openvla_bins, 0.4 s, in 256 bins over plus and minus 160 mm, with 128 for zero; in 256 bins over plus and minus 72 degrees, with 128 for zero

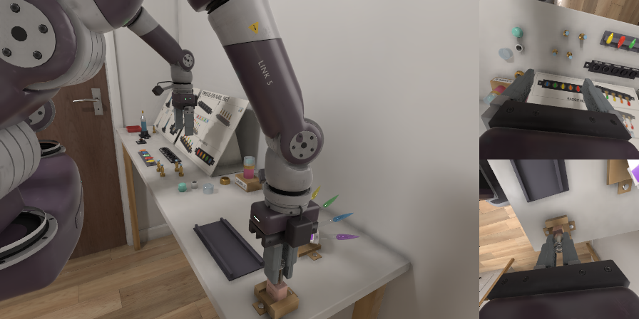R 64 181 437, -4 94 33, 90 -11 43, 17. L -194 -107 926, -4 94 33, -50 -30 81, 94. Base. Camera 1231, 4 -94 -33

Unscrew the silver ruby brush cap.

128 128 127 132 50 100 31 128 128 128 128 128 128 255 128 128 128
